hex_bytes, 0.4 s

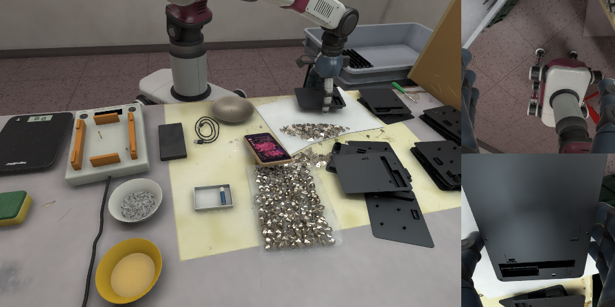R 313 455 723, 8 100 2, 0 -2 100, 112, tips 0 -67 145, 23 62 147, 0 63 147, -23 62 147. L 337 166 992, 0 100 0, -57 0 -82, 126, tips 0 76 145, 23 -74 147, 0 -74 147, -23 -74 147. Camera 489, 3 72 70, 100 -4 0

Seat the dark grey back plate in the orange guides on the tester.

80080080080080080023D800800800800800800800800800800800800800800800800800800000800800800800800800800800800800800800
